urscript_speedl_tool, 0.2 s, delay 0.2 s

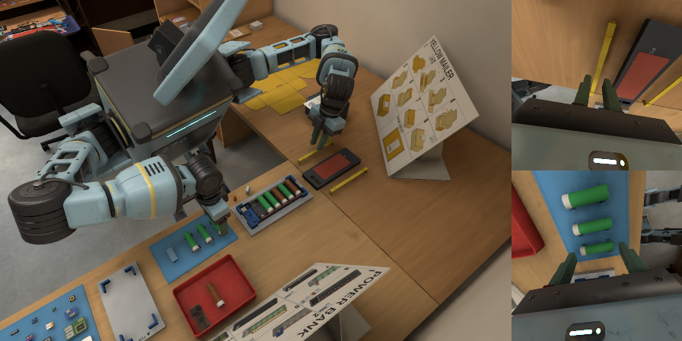R -141 761 456, 0 100 0, -60 0 80, 77. L 176 749 738, -21 97 -13, 57 1 -82, 22. Base. Camera 802, -3 77 64, 100 4 0

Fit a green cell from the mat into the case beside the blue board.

speedl(in_tool([0.000, 0.002, 0.021, 0.00, 0.00, 0.09]), a=5) # right
rq_move(77) # right
speedl(in_tool([0.000, 0.000, 0.000, 0.00, 0.00, 0.00]), a=5) # left
rq_move(204) # left
set_base([0.000, 0.000, 0.00])
